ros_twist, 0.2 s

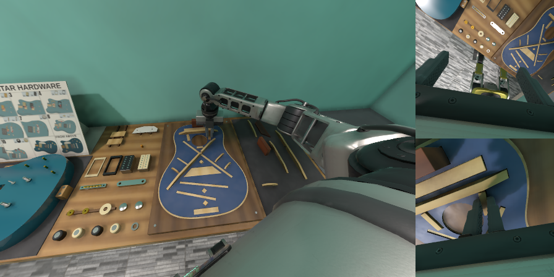R 502 -286 35, 0 0 -100, -54 -84 0, 10. L 458 159 497, 0 0 -100, 0 -100 0, 110. Base. Head -31 46. Camera 109 -41 492, 59 -35 -72, -51 -86 0

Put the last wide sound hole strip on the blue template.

right_twist: {linear: {x: 0.000, y: 0.000, z: 0.000}, angular: {x: 0.00, y: 0.00, z: 0.00}}
right_gripper: {position: 0.000}
left_twist: {linear: {x: 0.000, y: 0.000, z: 0.000}, angular: {x: 0.00, y: 0.00, z: 0.00}}
left_gripper: {position: 0.110}
cmd_vel: {linear: {x: 0.000, y: 0.000}, angular: {z: 0.00}}
head: {pan: 0.00, tilt: 0.00}
